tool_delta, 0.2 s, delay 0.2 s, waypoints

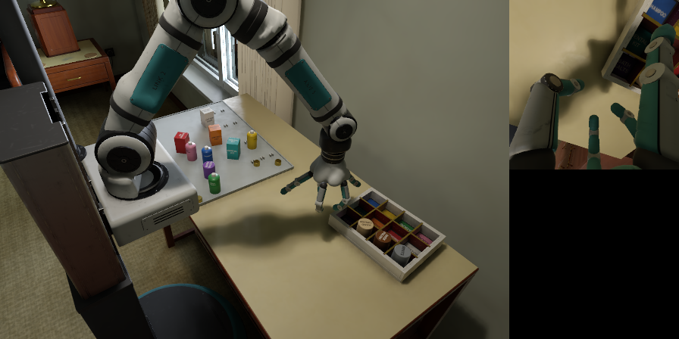R 199 682 686, 1 100 -1, 15 -1 -99, 59, tips 0 -38 146, 109 -36 133, 22 30 147, -22 30 146, -111 -36 130. Base. Camera 799, 0 64 77, 100 0 0

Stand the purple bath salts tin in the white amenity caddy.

R428439499501500408501t500500500i504499496m499499500r500499500l499500499 B500500500
